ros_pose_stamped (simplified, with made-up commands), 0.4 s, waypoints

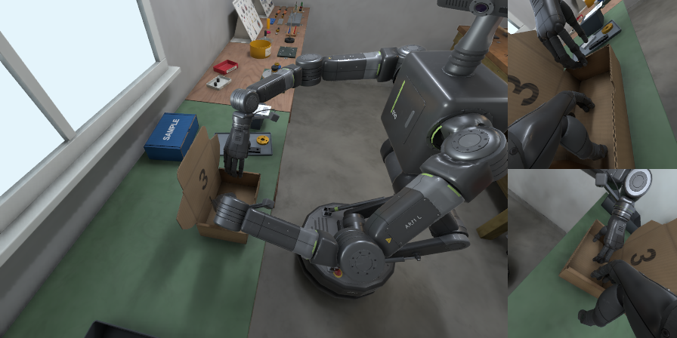R 566 70 888, 2 -14 -99, 15 98 -14, 72, tips 15 9 125, 21 94 127, 4 97 125, -12 97 122, -27 97 106. L 577 248 817, 3 1 -100, -38 92 0, 75, tips 14 -2 124, 24 -92 125, 6 -92 125, -10 -40 66, -22 -39 60. Base. Camera 457 626 1489, 8 -66 -74, -99 -12 0
right_pose: {position: {x: 0.5656, y: 0.0702, z: 0.8876}, orientation: {x: 0.073, y: 0.995, z: -0.071, w: 0.013}}
right_gripper: {position: 0.0719}
right_thumb: {thumb_x: 0.0154, thumb_y: 0.0085, thumb_z: 0.1247}
right_index: {index_x: 0.0208, index_y: 0.0943, index_z: 0.1274}
right_middle: {middle_x: 0.0042, middle_y: 0.0966, middle_z: 0.1254}
right_ring: {ring_x: -0.0122, ring_y: 0.0969, ring_z: 0.1216}
right_little: {little_x: -0.0273, little_y: 0.0971, little_z: 0.1060}
left_pose: {position: {x: 0.5773, y: 0.2479, z: 0.8170}, orientation: {x: -0.196, y: 0.980, z: 0.001, w: 0.016}}
left_gripper: {position: 0.0748}
left_thumb: {thumb_x: 0.0145, thumb_y: -0.0021, thumb_z: 0.1245}
left_index: {index_x: 0.0236, index_y: -0.0918, index_z: 0.1252}
left_middle: {middle_x: 0.0057, middle_y: -0.0921, middle_z: 0.1251}
left_ring: {ring_x: -0.0096, ring_y: -0.0399, ring_z: 0.0659}
left_little: {little_x: -0.0215, little_y: -0.0387, little_z: 0.0598}
base: {forward: 0.0000, left: 0.0000, turn_left: 0.000}

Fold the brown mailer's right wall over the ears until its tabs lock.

right_pose: {position: {x: 0.5601, y: 0.0614, z: 0.9066}, orientation: {x: 0.061, y: 0.996, z: -0.063, w: -0.006}}
right_gripper: {position: 0.0669}
right_thumb: {thumb_x: 0.0155, thumb_y: 0.0089, thumb_z: 0.1246}
right_index: {index_x: 0.0208, index_y: 0.0903, index_z: 0.1252}
right_middle: {middle_x: 0.0042, middle_y: 0.0888, middle_z: 0.1254}
right_ring: {ring_x: -0.0121, ring_y: 0.0904, ring_z: 0.1216}
right_little: {little_x: -0.0273, little_y: 0.0940, little_z: 0.1070}
left_pose: {position: {x: 0.5763, y: 0.2487, z: 0.8129}, orientation: {x: -0.196, y: 0.980, z: 0.006, w: 0.013}}
left_gripper: {position: 0.0743}
left_thumb: {thumb_x: 0.0155, thumb_y: -0.0022, thumb_z: 0.1245}
left_index: {index_x: 0.0236, index_y: -0.0916, index_z: 0.1252}
left_middle: {middle_x: 0.0064, middle_y: -0.0927, middle_z: 0.1257}
left_ring: {ring_x: -0.0096, ring_y: -0.0399, ring_z: 0.0658}
left_little: {little_x: -0.0214, little_y: -0.0387, little_z: 0.0598}
